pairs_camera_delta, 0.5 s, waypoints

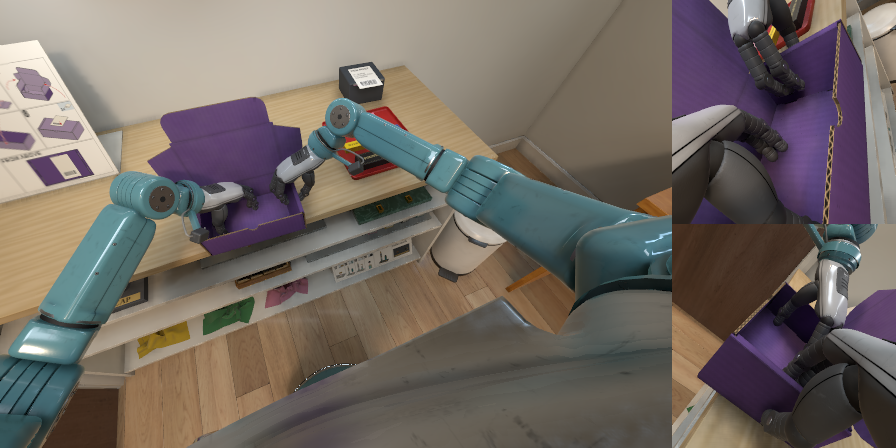R -101 -64 630, -14 57 81, -95 16 -28, 19, tips 16 33 123, 21 66 125, 4 67 126. L -226 -12 613, 0 53 85, -51 73 -45, 77, tips 15 -1 124, 21 -94 125, 4 -92 125. Base. Camera 528, 0 -54 -84

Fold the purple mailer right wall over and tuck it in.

R: position x=+3 y=-3 z=+0 rotation rx=-3.0 ry=-8.8 rz=+5.7 grip=-17 thumb thumb_x=+1 thumb_y=+13 thumb_z=-4 index index_x=+0 index_y=-15 index_z=-4 middle middle_x=+1 middle_y=-8 middle_z=-3 | L: position x=-1 y=+5 z=+5 rotation rx=-0.5 ry=-0.1 rz=+0.1 grip=+2 thumb thumb_x=+0 thumb_y=+1 thumb_z=+0 index index_x=+0 index_y=+0 index_z=+0 middle middle_x=+0 middle_y=-2 middle_z=+1
